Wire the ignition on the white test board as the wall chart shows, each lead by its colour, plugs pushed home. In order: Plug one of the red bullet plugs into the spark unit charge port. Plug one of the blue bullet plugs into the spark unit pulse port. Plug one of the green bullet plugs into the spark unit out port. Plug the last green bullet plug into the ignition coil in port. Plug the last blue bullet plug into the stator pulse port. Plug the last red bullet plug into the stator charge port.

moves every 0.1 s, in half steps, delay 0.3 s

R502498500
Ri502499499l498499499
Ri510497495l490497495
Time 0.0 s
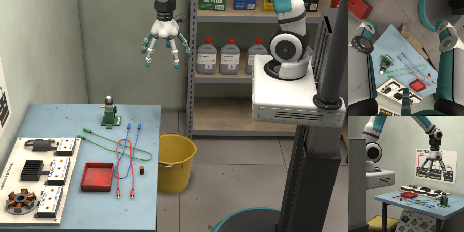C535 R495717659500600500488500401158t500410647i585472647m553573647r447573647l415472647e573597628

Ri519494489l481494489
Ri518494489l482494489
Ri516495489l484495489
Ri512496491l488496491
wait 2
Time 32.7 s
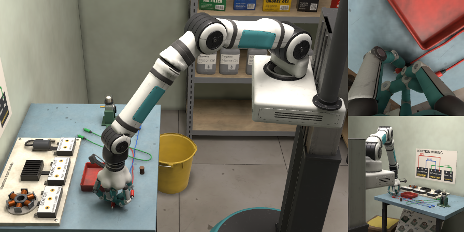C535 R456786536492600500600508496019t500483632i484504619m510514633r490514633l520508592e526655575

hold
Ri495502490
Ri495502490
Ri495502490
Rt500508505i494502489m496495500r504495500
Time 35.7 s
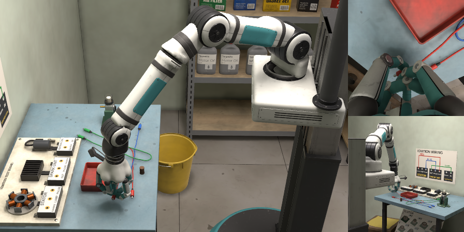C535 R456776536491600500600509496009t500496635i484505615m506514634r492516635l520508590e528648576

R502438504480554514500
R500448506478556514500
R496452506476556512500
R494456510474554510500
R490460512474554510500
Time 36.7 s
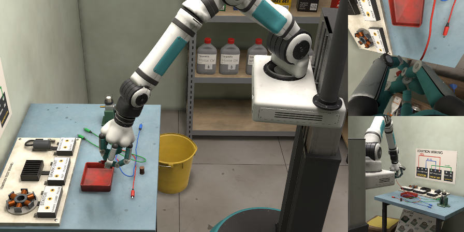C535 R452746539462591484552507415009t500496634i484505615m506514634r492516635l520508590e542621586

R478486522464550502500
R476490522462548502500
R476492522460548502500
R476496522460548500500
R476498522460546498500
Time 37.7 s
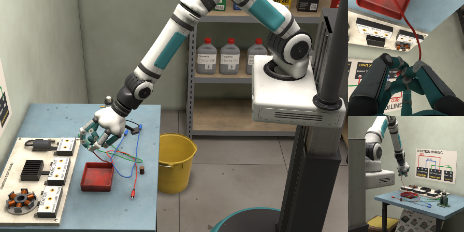C535 R437741550437572471462438431009t500496634i484505615m506514634r492516635l520508590e540620594

R476504522450538496500
R476504522450536496500
R476504524450536494500
R474502524448534494500
R472504524446532492500
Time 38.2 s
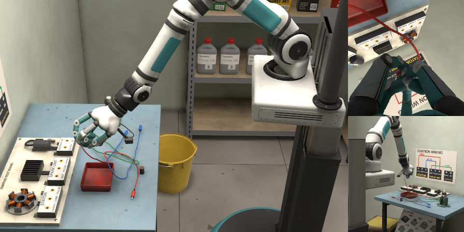C535 R430743556428560466442421483009t500496634i484505615m506514634r492516635l520508590e534624597

R472506524446530492500
R472508524446530494500
R472510524444528494500
R470510526444526492500
R468514528444524492500
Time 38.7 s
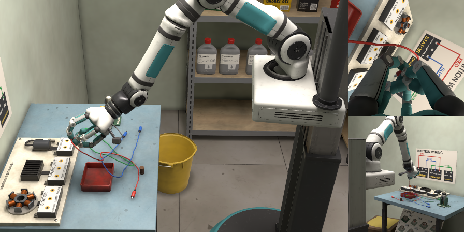C535 R421744562420546462440431542009t500496634i484505615m506514634r492516635l520508590e528631600

R468520528442520494500
R466530530440518494500
R464540530444518494500
R466560528464512496500
R472576522484504498500
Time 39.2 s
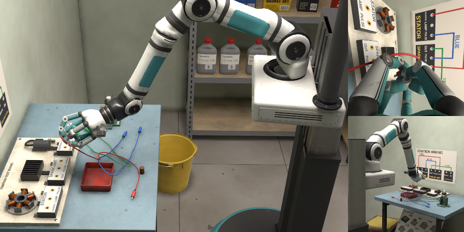C535 R411750569414530458450471582009t500496634i484505615m506514634r492516635l520508590e519645605

R486568516494502500500
R498550508
R502524502
hold
hold
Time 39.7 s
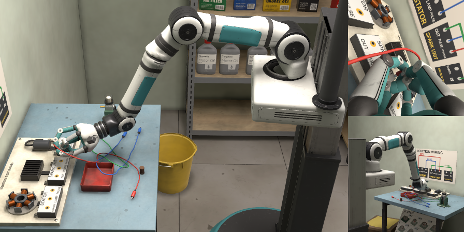C535 R405767574412524459455488588009t500496634i484505615m506514634r492516635l520508590e512664607

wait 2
R504502498
R506508496
R502508498
R498502502
R498502504
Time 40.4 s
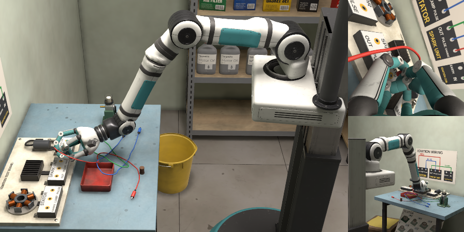C535 R405769573412524459455487588009t500496634i484505615m506514634r492516635l520508590e512666606

R498502504
R500502502
R502502502
R506504504
R508506506
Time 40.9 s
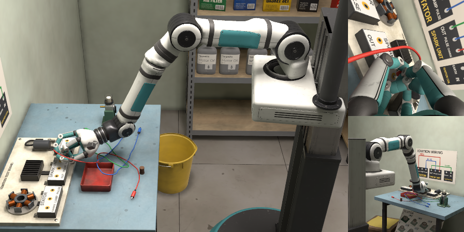C535 R404770573412524459455487588009t500497634i484505615m506515634r492516635l520508590e512668607

R512506508
R514508512
R516510512
R516510512
R514510510
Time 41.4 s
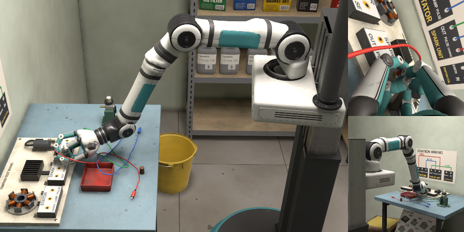C535 R405771574412523459455487588009t500495635i484505615m506514634r492516635l520508590e512668607

R510510508
Rr505487490
Rr505488491
hold
R510510508r505489491
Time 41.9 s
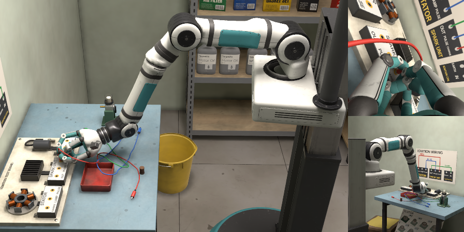C535 R406771575412523458455487588009t500495636i484505615m506514634r492516636l520508590e512668607

R510514510
R508518510
R508520508
R508524508
R506524508
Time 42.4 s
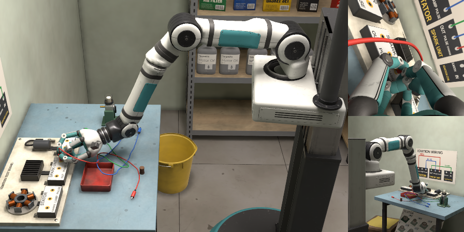C535 R407771575412523458455487588010t500495636i484505615m506515634r493516636l520508590e512669608

R506526508
R506528508
hold
hold
R506518508
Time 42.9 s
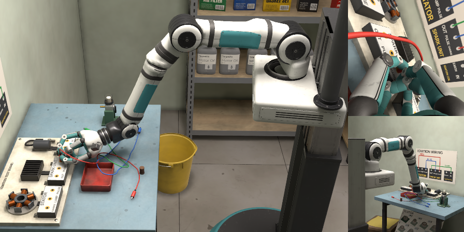C535 R407772575412523459455485588009t500494636i484505615m507514634r496516635l520508590e512669607

R506510508
R506502508
R506496508
hold
hold
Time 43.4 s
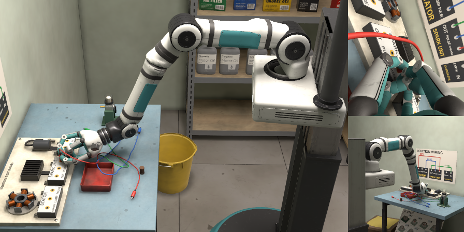C535 R407772575412525459455486588009t500494636i484505615m507514634r495516635l520508590e512668608

Rt500503494m503503499r496505499
R506498508t500490502m505504499r495504499
Rt500490502m510507506r488507506
Rt500490502m510508506r486505506
Rm505506505r485505506
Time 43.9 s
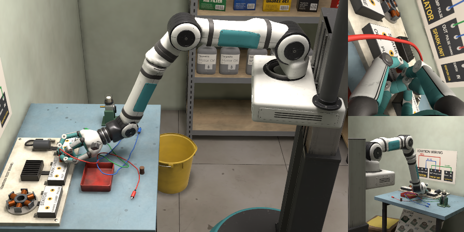C535 R407772575412524459455487588014t500493635i484505615m508516633r493518634l520508590e512667608

Rt500501498m502504504r485504505
Rt500503498r488504504
Rm500501502r491503504
Rr495502503
Rt500499502r498502503
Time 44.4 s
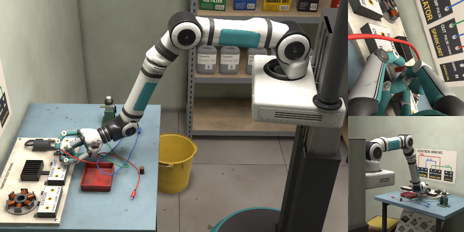C535 R407771576412524459455486588033t500485636i484505615m517524641r483524641l520508590e512667608

Rt500495508r500501502
Rt500496507r501500500
R508502504t500497505r501498498
R532498514r500497497
R558490528r497497498
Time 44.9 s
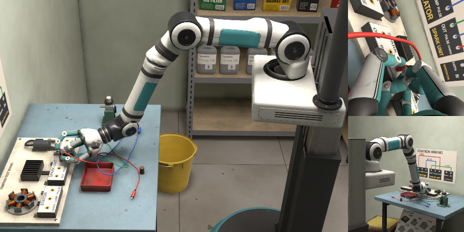C535 R407772576412525459455486588034t500483642i484505615m517524641r486525644l520508590e512667608

R580472540498500500500r495497498
R586450544502500500500t500499501m499499502r498499501
R562420532516500498500t500497502m498496502r502497502
R532394520528500496500t500497502m497495501r504496501
R524388524538500492500t500497502m498496502r504496501
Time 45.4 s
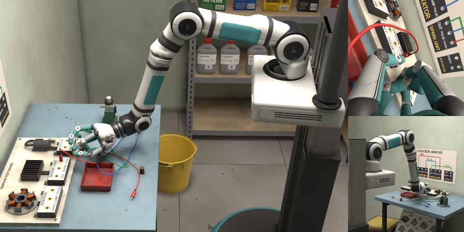C535 R423766583412525459455486588034t500482644i484505615m516524642r484521640l520508590e514655612

R526398538542500490500m500499502r502498502
R518434530528500494500m501500502
R508476512m501501502r499501502
Rr498502503
hold
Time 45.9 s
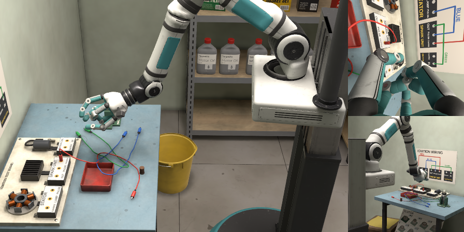C535 R430742591414541470454463581030t500478646i484505615m515521645r487518644l520508590e530625613

hold
hold
R504496504
R502494504
R502496502
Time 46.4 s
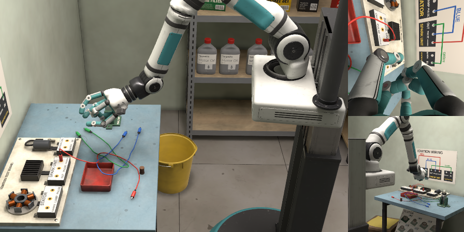C535 R430742591414542470454463580033t500478646i484505615m516522646r485520647l520508590e531625613

hold
hold
hold
R526480542522502488500t500482498i527491528m508511497r505494486l472490547
R548466584546504476500t500485493i586472537m506509493l412470562
R560470598550502470500t500492489i626460509m503504489l367456533
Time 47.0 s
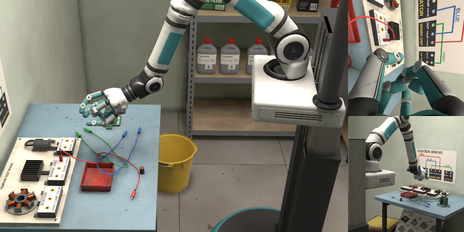C535 R430742591414542470454463580033t500478646i484505615m516522646r485520647l520508590e531624613

R560490600548498464500t500502488m498497489r500499496
R558498600546494458500t500507493m496494493
R554498596540494458500t500507497m495492497
R538498566526496470500m494492499
R522498534512498484500t500503499m493491499
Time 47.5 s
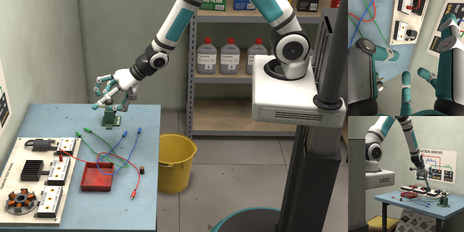C535 R446738616432573494439448560037t500469633i607465634m518525634r490514633l393466635e548609619

R510498520506500492500t500505499m497496499
R504496512t500506500m497496500
Rt500505500
Rt500505500
Rt500501499m499499499r501499499
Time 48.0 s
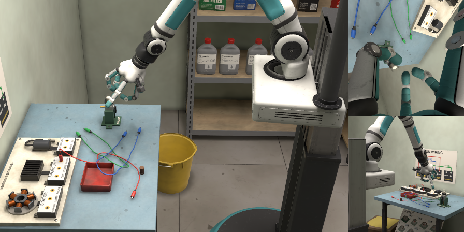C535 R452738626444583503430451551023t500477632i613463629m511516632r490514633l387464629e551607621

Rt500504497i498501501m498496497r503497497l502500502
Rt500502500i500500499m500500499r500501500l500499500
Rt500502499i499500500m499498499r501499499l501500500
Rt500503498i497501503m498497498r502497498l503501503
Rt500500501i501500500m501501501r499501501l498500498
Ri502500499
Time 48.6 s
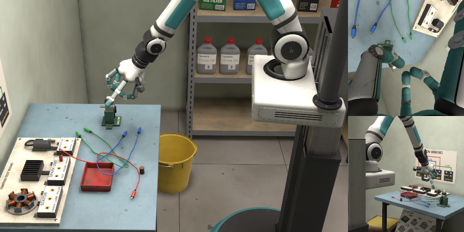C535 R452738626444583503430451552016t500483631i611464631m509512631r491512631l388464630e551607621

Ri502499498m502503502l496499496
hold
Rl497499497
Ri503499498
hold
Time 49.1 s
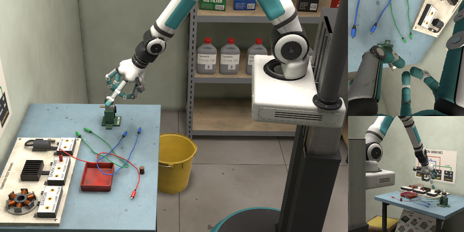C535 R452738626444583503430451552017t500483632i613464629m510513632r491513632l390464631e551607621

Ri502500498
R502500502i501500499l497499497
hold
hold
R504498504
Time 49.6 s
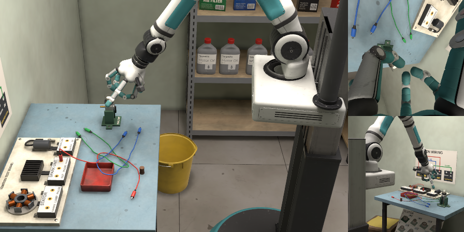C535 R452738626444583503430451552018t500483632i613463629m510514632r490514632l389464631e551607621

R510498518504498494500
R518498532508496486500
R520498538508496482500
R520500538506496480500
R530502556508494472500
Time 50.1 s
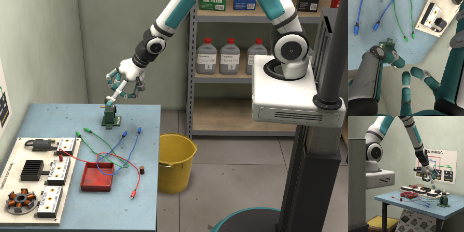C535 R454738630449586505427453549018t500483632i613463629m510514632r490514632l388464630e551606622

R546500584508492462500
R554500598504492456500
R557500602500494456500
R557500602494496460500
R559502602490498466500
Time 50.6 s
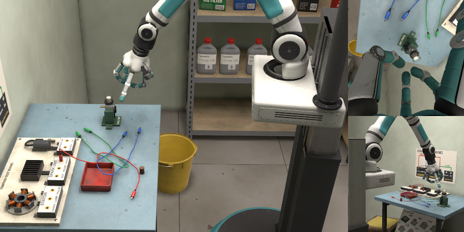C535 R464739648476597508413475542018t500483632i613463629m510514632r490514632l388464630e551607628

R554502596488502472500
R548502586488504478500
R532500556492504486500
R514498522
hold
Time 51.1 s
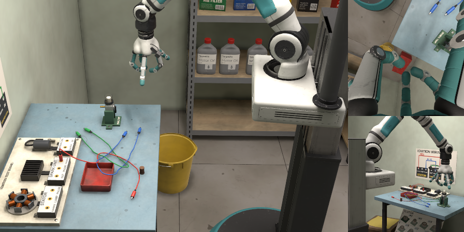C535 R480740674505600497409506541018t500483632i613463629m510514632r490514632l388464630e548613642

hold
hold
hold
Rl496498495
Rl503501503
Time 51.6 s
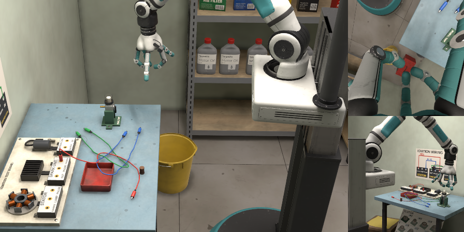C535 R481740676507600496410509542018t500483632i613463629m510514632r490514632l388464630e548613644

Rl510503509
Rl512504510
Rl513504509
Rl513504509
Rl514504508
Rl514505507
Rl514505507
